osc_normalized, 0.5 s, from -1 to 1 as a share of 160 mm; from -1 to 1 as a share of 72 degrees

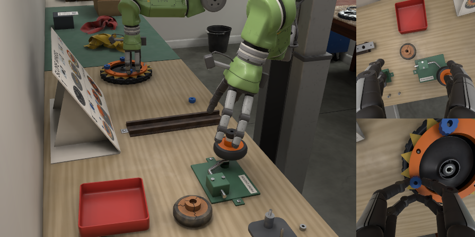R 454 -228 874, 0 0 -100, -27 -96 0, 19, tips 18 -17 146, 18 18 146, -18 6 141, -18 -4 141. L 399 528 1030, 32 -1 -95, -26 -96 -8, 126, tips 18 74 147, 18 -74 147, -18 -74 147, -18 74 147. Base. Camera 706 1192 1438, -26 -84 -48, -96 29 1

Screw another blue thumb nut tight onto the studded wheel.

[0.078, 0.069, -0.003, -0.004, 0.002, -0.804, 0.93, -0.001, -0.048, 0.031, 0.000, 0.063, 0.044, 0.000, 0.064, 0.042, 0.000, -0.068, 0.041, 0.000, 0.000, 0.000, 0.000, 0.000, 0.000, -1.00, 0.000, 0.000, 0.000, 0.000, 0.000, 0.000, 0.000, 0.000, 0.000, 0.000, 0.000, 0.000, 0.000, 0.000, 0.000]
